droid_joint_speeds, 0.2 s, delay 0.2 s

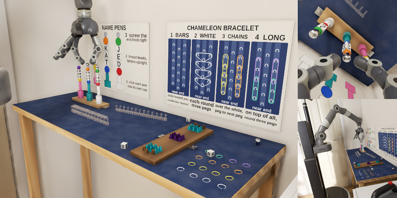R joints -17 35 3 86 -21 69 -118, 638 199 197, 0 0 -100, -49 87 0, 21, tips 0 -23 176, 30 124 157, 0 21 178, -30 124 157. Torso joints 762. Base. Camera -156 -706 336, 78 57 -26, 59 -81 0

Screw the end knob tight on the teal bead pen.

[0.00, 0.00, 0.00, 0.00, 0.00, 0.00, 0.00, 0.86, 0.000, 0.000, 0.000, 0.000, 0.000, 0.000, 0.000, 0.000, 0.000, 0.000, 0.000, 0.000, 0.000, 0.000, 0.000, 0.00]
